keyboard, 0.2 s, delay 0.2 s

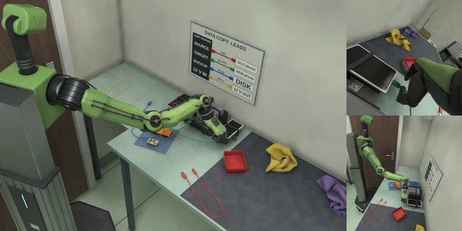R 223 1258 1301, -1 100 2, 75 2 -67, 10, tips 20 29 106, 18 64 107, 6 43 74, -10 40 66. Base. Camera 1305, 1 65 76, 100 -1 0

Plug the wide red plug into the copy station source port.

> r5 s1 k1 q4 l3
